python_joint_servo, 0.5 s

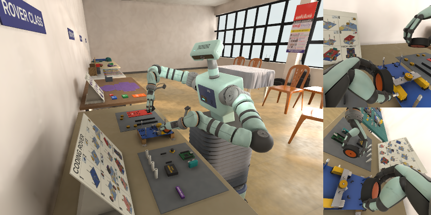R joints 109 60 -77 110 104 -62 36, 526 -27 180, 6 -3 -100, 52 86 1, 47, tips 13 9 105, 21 69 105, 5 69 105. L joints 39 72 -28 133 68 -47 96, 477 125 107, -3 -76 -65, -100 4 0, 47, tips 13 -10 105, 21 -70 105, 5 -69 105. Torso joints 137. Base. Camera 793 930 560, -31 -88 -35, -94 34 -1
right.servo_j([1.907, 1.041, -1.343, 1.929, 1.821, -1.078, 0.636])
right.gripper.move(0.047)
right.move_thumb(0.013, 0.009, 0.105)
right.move_index(0.021, 0.069, 0.105)
right.move_middle(0.005, 0.069, 0.105)
left.servo_j([0.674, 1.258, -0.489, 2.327, 1.191, -0.819, 1.681])
left.gripper.move(0.047)
left.move_thumb(0.013, -0.010, 0.105)
left.move_index(0.021, -0.070, 0.105)
left.move_middle(0.005, -0.069, 0.105)
torso.move(0.137)
base.move(0.000, 0.000, 0.000)

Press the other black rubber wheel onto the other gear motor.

right.servo_j([1.643, 1.378, -1.332, 2.224, 1.481, -0.664, 1.484])
right.gripper.move(0.032)
right.move_thumb(0.018, 0.056, 0.086)
right.move_index(0.018, 0.042, 0.098)
right.move_middle(0.005, 0.044, 0.097)
left.servo_j([0.508, 1.072, -0.524, 2.283, 0.929, -0.729, 1.676])
left.gripper.move(0.032)
left.move_thumb(0.018, -0.057, 0.086)
left.move_index(0.017, -0.043, 0.098)
left.move_middle(0.005, -0.046, 0.098)
